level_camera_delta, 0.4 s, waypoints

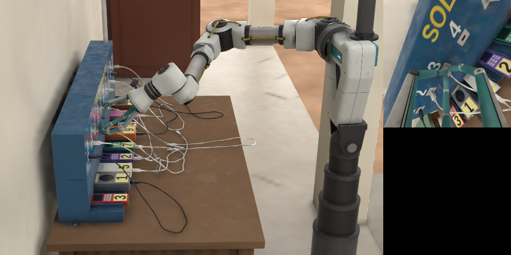R -295 845 1904, -79 61 -3, 61 79 1, 5, tips 0 -3 194, 12 2 197, -11 3 197. Base. Camera 1052, 0 40 91, 100 0 0

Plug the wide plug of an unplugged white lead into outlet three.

R500501500500500500495t500501499i495499499m505499499 B500500500
